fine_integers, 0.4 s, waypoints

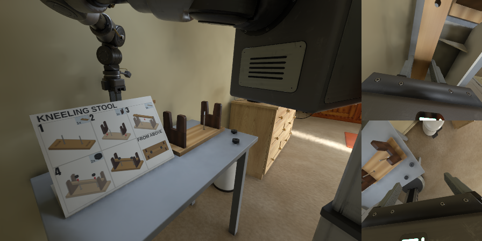R 559 -344 401, 0 0 -100, 0 -100 0, 110. L 596 394 226, 3 0 -100, -93 -38 -3, 40. Base. Camera -156 438 393, 86 -41 -32, -43 -90 0
55889,-34361,40121,-31415,0,26,11000,59649,39356,22587,-25960,17429,-393,3965,0,0,0

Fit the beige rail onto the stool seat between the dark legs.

55814,-34372,40116,-31409,2,10,11000,59231,29142,31611,-25655,16824,-2578,3043,-2,0,3
